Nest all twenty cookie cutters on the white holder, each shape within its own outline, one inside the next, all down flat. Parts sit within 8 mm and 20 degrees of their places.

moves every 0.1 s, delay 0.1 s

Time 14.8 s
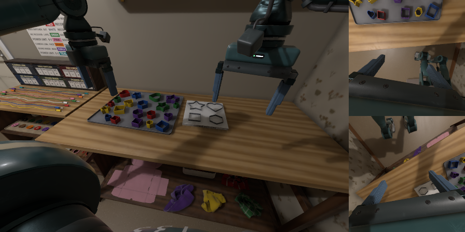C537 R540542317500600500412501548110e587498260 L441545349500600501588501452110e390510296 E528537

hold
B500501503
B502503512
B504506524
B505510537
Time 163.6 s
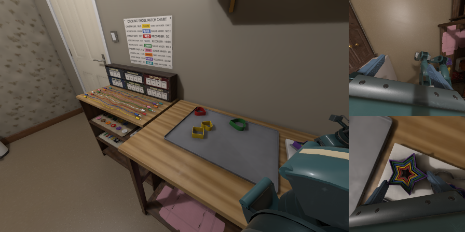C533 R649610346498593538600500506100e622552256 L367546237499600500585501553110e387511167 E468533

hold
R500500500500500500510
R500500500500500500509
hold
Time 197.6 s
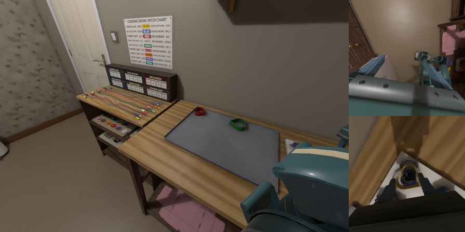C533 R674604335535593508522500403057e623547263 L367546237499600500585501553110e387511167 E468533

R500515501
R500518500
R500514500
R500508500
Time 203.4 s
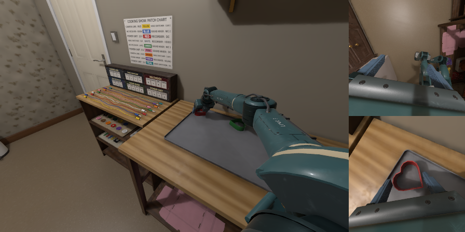C533 R543614438491585552599501516080e566552338 L367546237499600500585501553110e387511167 E468533

R500500500500500500481
hold
hold
hold
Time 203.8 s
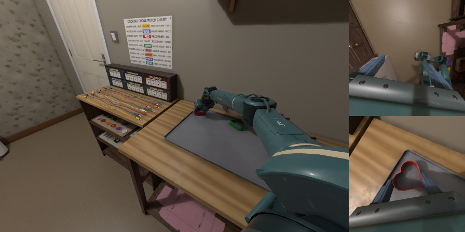C533 R543614438491585552599501516069e566552338 L367546237499600500585501553110e387511167 E468533

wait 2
R500490500
R501479499
R509471493
R519470485500501500500
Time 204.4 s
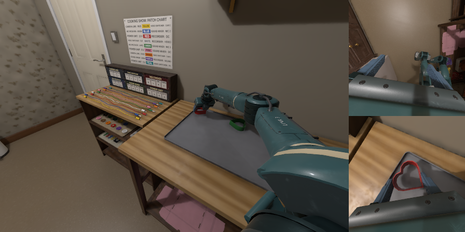C533 R544608437491585552599501516069e571548337 L367546237499600500585501553110e387511167 E468533

R531477477499504500500
R539486471499507500500
R543491467499510500500
R544493466499513501500
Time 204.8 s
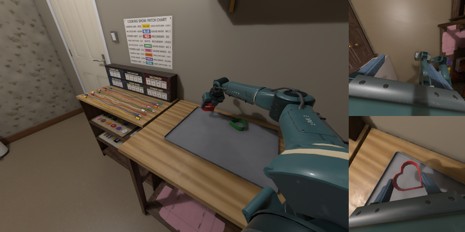C533 R558599427496585553600500508069e591544327 L367546237499600500585501553110e387511167 E468533

R544496467500515501500
R545497467500516500500
R545497467499515500500
R545497467499515500500
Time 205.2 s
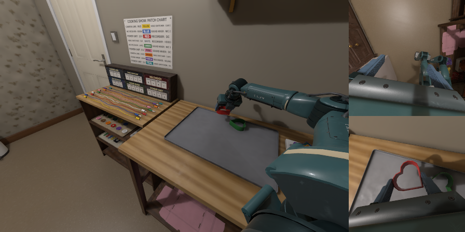C533 R580596410508585553599501483069e605543313 L367546237499600500585501553110e387511167 E468533

R545499466499515500500
R545499466499515500500
R545499466499515500500e518504468 Le500500501
R544500466500515500500e516506467
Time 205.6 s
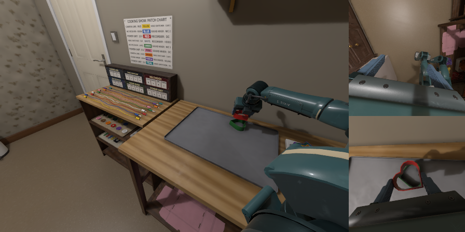C533 R599595395520585549592501461069e615544298 L367546237499600500585501553110e387511167 E468533

R544501466500515500500e514504468
R545501466499515500500e512501469
R544501466499515500500e510501469
R544501466499515500500e508502470
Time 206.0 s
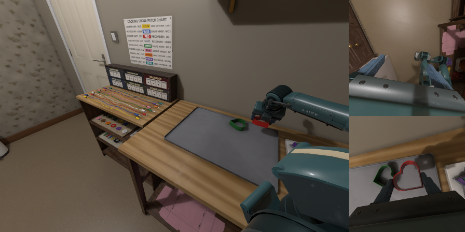C533 R616595382529585544582501443069e620545284 L367546237499600500585501553110e387511167 E468533

R544501466500515500500e507501470
R544502466500516500500e505502471
R544502465499515499500e504501473
R544503466500515500500e502502476
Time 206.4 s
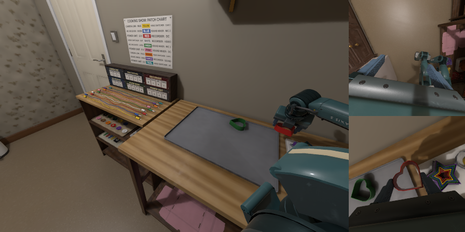C533 R635595367539585536567501426069e623545271 L367546237499600500585501553110e387511167 E468533

R544504465500515500500
R543504465500515500500
R544505465499515500500
R542505466500515500500e500504486
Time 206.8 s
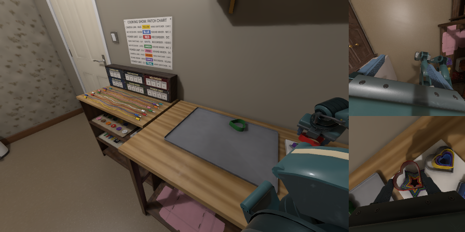C533 R657598350546585525546501411069e623546262 L367547237499600500585501553110e387512167 E468533

R538505469500515500500
R533505473500515499500
R526505479499512499500
R518504485499508500500
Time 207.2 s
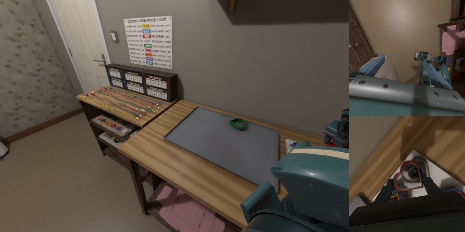C533 R671599339551585515528501404069e623546258 L367546237499600500585501553110e387511167 E468533

R509502492500504500500
hold
hold
hold
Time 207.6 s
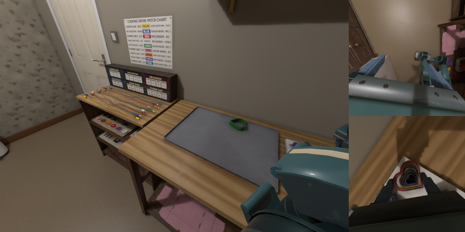C533 R674600335551585512523500403069e623546258 L367546237499600500585501553110e387511167 E468533

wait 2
R500502501
R500504501501500499500
R500507500
R500511499e500507501
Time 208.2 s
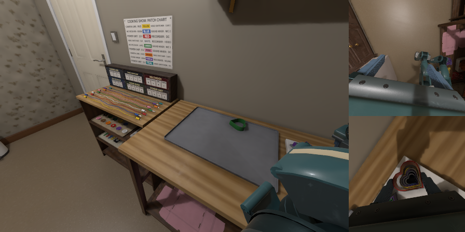C533 R674603336552584513523501403069e623547258 L367546237499600500585501553110e387511167 E468533

R500515500
R499518501
R499514500
R500508500
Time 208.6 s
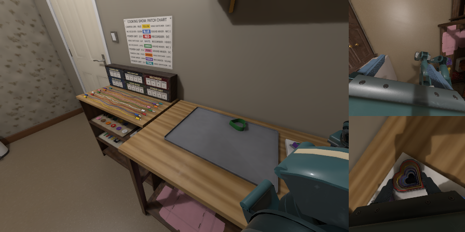C533 R674609336552584513523501403069e623549258 L367546237499600500585501553110e387512167 E468533

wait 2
R500500500
hold
R500500500500500500510
R500500500500500500509
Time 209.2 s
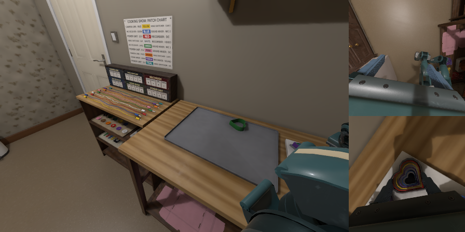C533 R674610336552584513523501403069e623549258 L367546237499600500585501553110e387512167 E468533

hold
hold
hold
hold
R500490500
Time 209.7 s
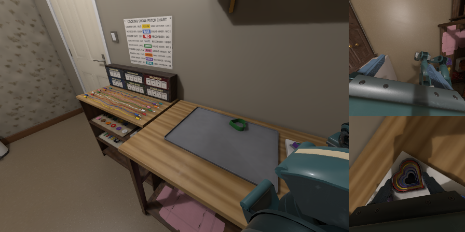C533 R674609336552584513523501403078e623549258 L367546237499600500585501553110e387512167 E468533

R498480502
R487477510
R474480521499499501500e501498514
R465486529499498502500
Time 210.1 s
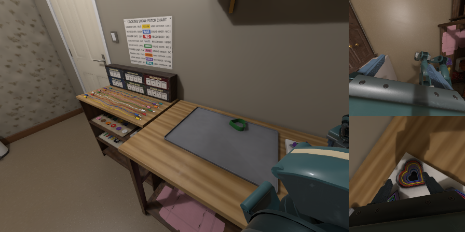C533 R666600342551585513524501403078e623547261 L367546237499600500585501553110e387511167 E468533

R461492533499498503514
R459496534499498503500
R459498534499498502500e497501532
R459499534499498502500
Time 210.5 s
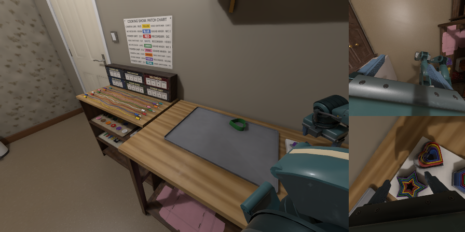C533 R651599355548587513526500404092e622546273 L367546237499600500585501553110e387512167 E468533

R459500534499498503500
R459501533499497503500
R459501533499497503500
R459502533499498503500e487500537
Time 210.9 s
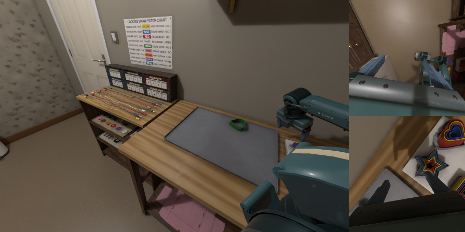C533 R633599370544589514530500405092e619545288 L367547237499600500585501553110e387512167 E468533

R459504534500498502500
R459504534500498502500
R459505533499498503500
R459506533499498503500
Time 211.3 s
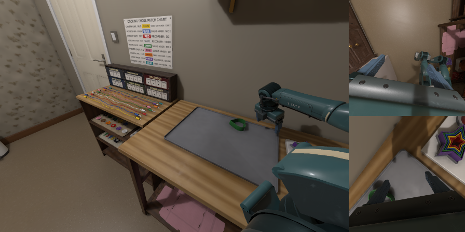C533 R615601385540591514533500405092e611544305 L367546237499600500585501553110e387511167 E468533

R460507533499498502500
R464508530499497502500
R468508525500497503500
R476507519500498502500
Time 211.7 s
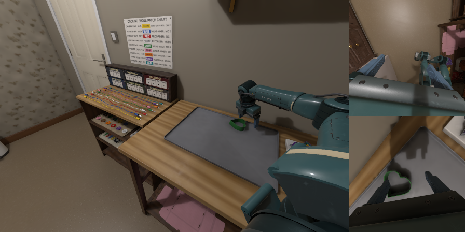C533 R597605399536592514536500407092e600544319 L367546237499600500585501553110e387511167 E468533

R483505514500499501500
R491503508500499501500
hold
hold
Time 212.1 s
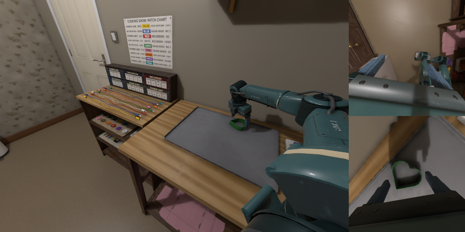C533 R594606401535593514537500407092e596544323 L367546237499600500585501553110e387511167 E468533

hold
R502506500
R503512500
R502516500
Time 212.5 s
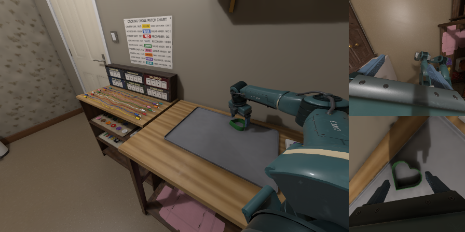C533 R595609401535593514537500407092e596545323 L367546237499600500585501553110e387511167 E468533

R500517500
R500512500
R500506500
R500502500
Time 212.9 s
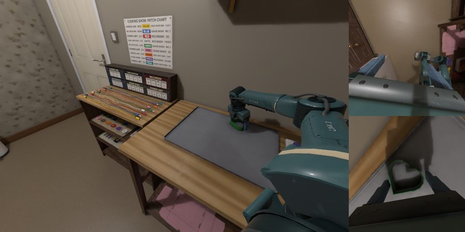C533 R595614401534593514537500407092e595546323 L367546237499600500585501553110e387511167 E468533

hold
R500500500500500500481
hold
hold
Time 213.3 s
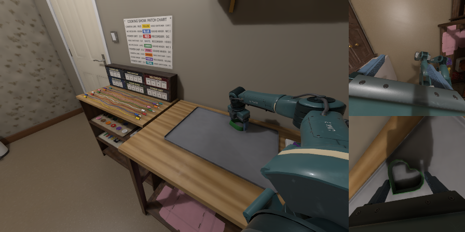C533 R595614402535593514537500407082e595546323 L367546237499600500585501553110e387511167 E468533

hold
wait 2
R500491500
R501481499500500500490
R506472495
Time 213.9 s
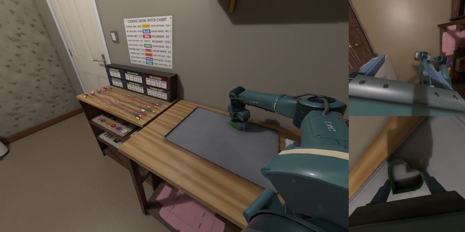C533 R595611401535593514537500407081e596545322 L367546237499600500585501553110e387511167 E468533

R513469489
R524475481500496500500
R532484475500491500500
R536490472500487500500
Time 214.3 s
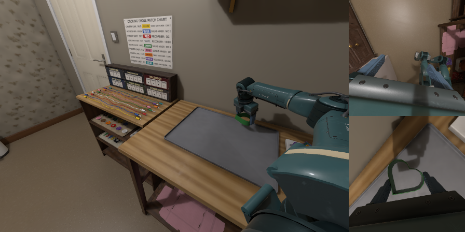C533 R605599394534593516543500410081e606543312 L367546237499600500585501553110e387511167 E468533

R536492472500484500500
R536494472500482500500e525507457 Le500500500
R536496472500481500500
R536498472500481501500
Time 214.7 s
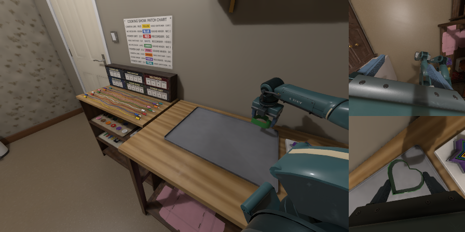C533 R620596381528593525565500424081e617546294 L367546237499600500585501553110e387511167 E468533

R536498471500482500500
R536499471500482500500
R536500471500482500500e507509464
R536500471500482500500
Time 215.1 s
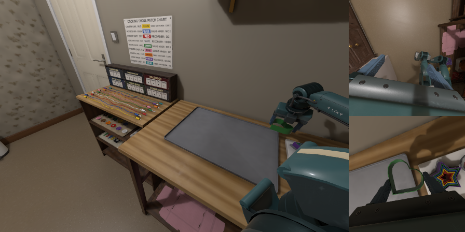C533 R636596369520593531584501445081e622549276 L367547237499600500585501553110e387512167 E468533

R536501471500481500500
R536501471500481499500
R536502471500482499500e501506479
R536503471501482500500e500510484
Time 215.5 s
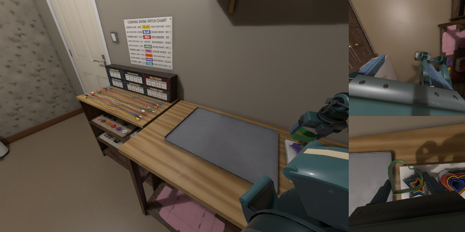C533 R650596357512593535595500467081e623551265 L367547237499600500585501553110e387512167 E468533

R536503471501481500500
R535504470500481499500
R534506471500482499500
R531506474500482499500
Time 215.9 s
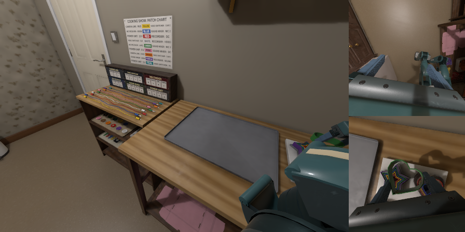C533 R666597344502593537600500495081e622553262 L367546237499600500585501553110e387511167 E468533

R527507477500482499500
R521506482500485499500
R514505488500489499500
R507503494500494500500
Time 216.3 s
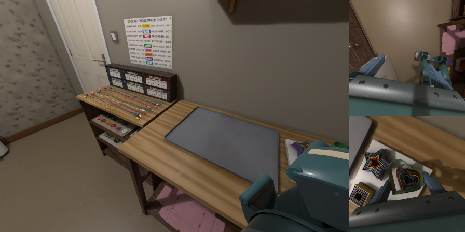C533 R677600334492593537598500520081e622552267 L367546237499600500585501553110e387511167 E468533

hold
hold
hold
R499502500499499499500
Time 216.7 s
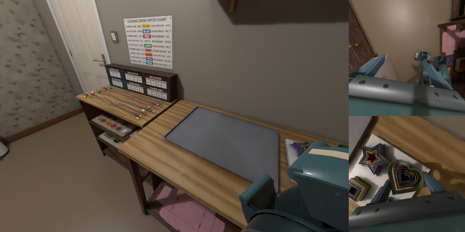C533 R677600334491593537598501522081e622552268 L367546237499600500585501553110e387511167 E468533

R499506500498499498500
R499509500
R499511500
R500515500
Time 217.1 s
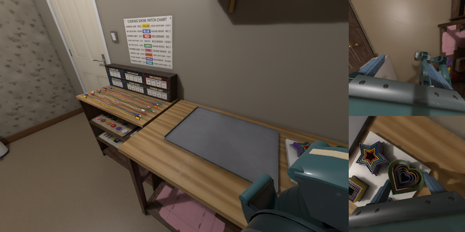C533 R677603334493593535597499523081e622553268 L367546237499600500585501553110e387511167 E468533

R500518500
R500514500e499510503
R500508499
hold
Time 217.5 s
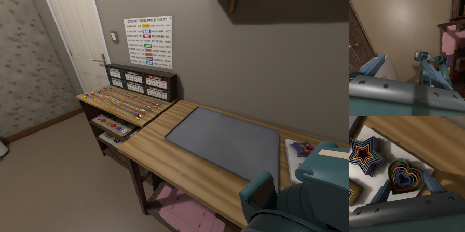C533 R677610334492593535597499523081e622557269 L367546237499600500585501553110e387511167 E468533

R500501500
hold
hold
R500500500500500500510
R500500500500500500509
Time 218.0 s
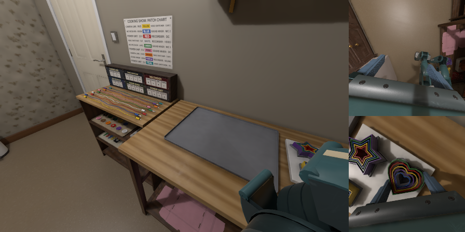C533 R677610334492593535597500523084e622557269 L367546237499600500585501553110e387511167 E468533

hold
hold
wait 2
R500490500
R499478500
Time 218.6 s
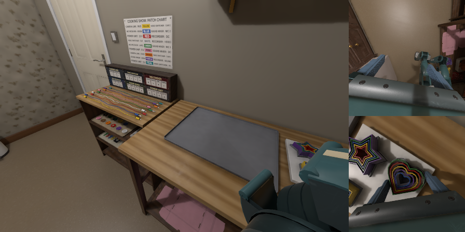C533 R677607334492593535597500523090e622556268 L367546237499600500585501553110e387511167 E468533

R498465500
R496456499
R492451498
R486449498501499501520e501484488
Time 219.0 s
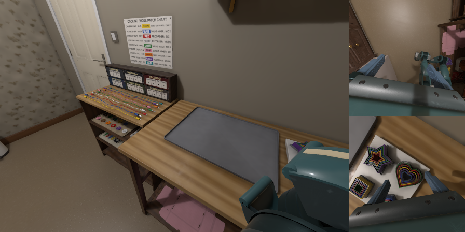C533 R675590333493593535597499523090e623548265 L367546237499600500585501553110e387511167 E468533

R477452496
R470459494
R464473492500500501500
R463487492
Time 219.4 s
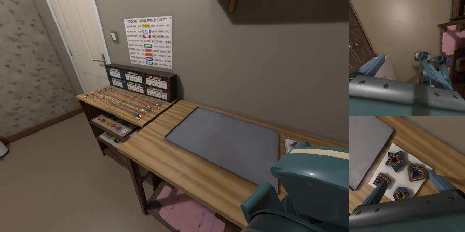C533 R661573331492593536597499523110e623544255 L367546237499600500585501553110e387511167 E468533

R470500494e497510480
R478507496
R488506498
hold
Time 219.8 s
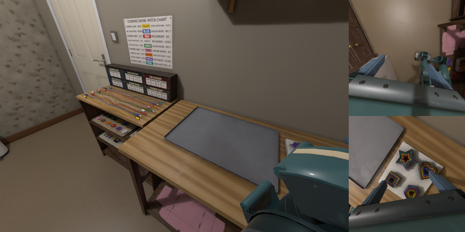C533 R653574329492593536597500523110e621547248 L367546237499600500585501553110e387511167 E468533

hold
hold
hold
hold
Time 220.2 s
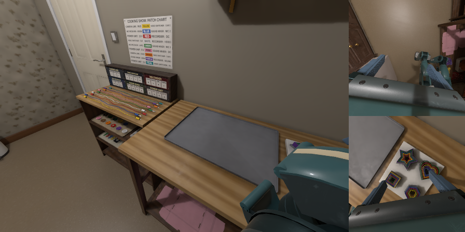C533 R653574329491593536597500523110e621547248 L367546237499600500585501553110e387511167 E468533

hold
hold
hold
hold
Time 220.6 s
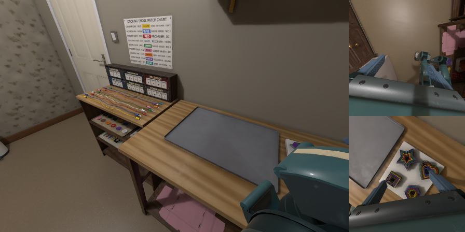C533 R653574329491593536597500523110e621547248 L367546237499600500585501553110e387511167 E468533

done
